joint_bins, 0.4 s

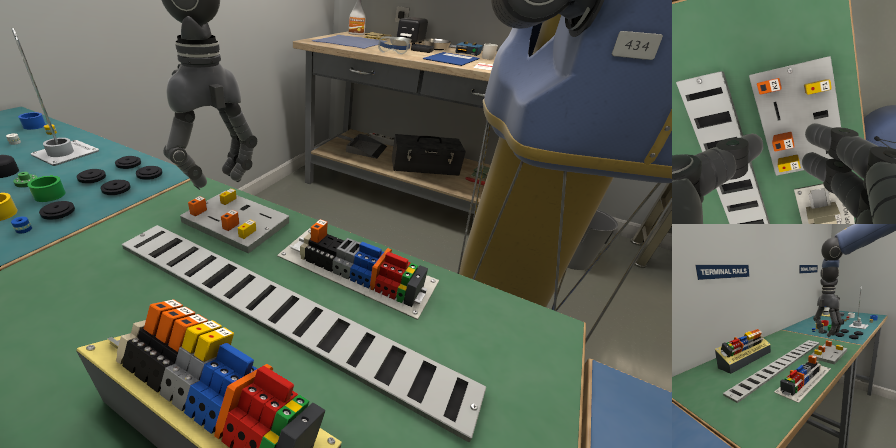R joints 12 118 -32 115 -61 17 -37, 450 -744 118, 1 1 -100, -82 57 0, 39, tips 0 -32 177, 15 30 178, -15 29 178. Torso joints 629. Camera 983 -428 418, -81 -15 -56, -22 98 5

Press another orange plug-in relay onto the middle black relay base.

125 121 115 111 134 126 120 65 128 128 128 128 128 128 128 128 128 128
